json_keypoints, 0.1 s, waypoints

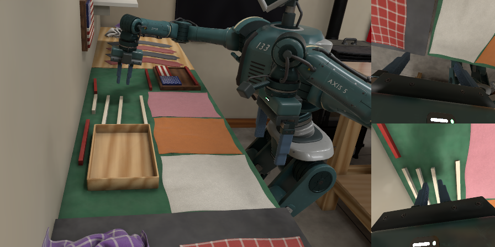R 524 -232 87, 13 0 -99, -99 -1 -13, 24. L 219 420 172, 0 0 -100, 0 -100 0, 110. Base. Camera 538 1061 535, -18 -89 -43, -98 16 8
{"right": {"points": [509.0, -231.6, 206.5, 545.9, -231.6, 90.2, 502.5, -232.1, 84.7]}, "left": {"points": [218.5, 420.7, 292.4, 219.0, 355.3, 172.6, 219.1, 485.3, 172.2]}, "base": [0.0, 0.0, 0.000]}

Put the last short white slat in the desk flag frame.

{"right": {"points": [566.7, -210.7, 206.8, 600.3, -210.1, 89.6, 556.7, -210.9, 85.3]}, "left": {"points": [219.6, 419.8, 292.3, 219.7, 354.8, 172.3, 219.7, 484.8, 172.3]}, "base": [0.2, 0.0, 0.000]}
